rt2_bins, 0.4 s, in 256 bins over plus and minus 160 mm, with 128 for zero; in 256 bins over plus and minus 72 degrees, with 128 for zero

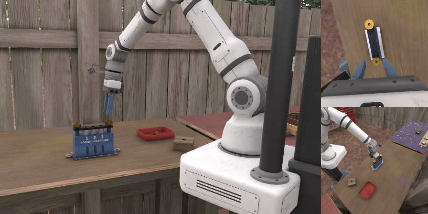R 615 62 172, 2 20 -98, 86 -50 -9, 50. Base. Camera -349 886 469, 63 -75 -21, -76 -65 3

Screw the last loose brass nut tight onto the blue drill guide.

0 127 131 152 154 118 119 139 128 128 128
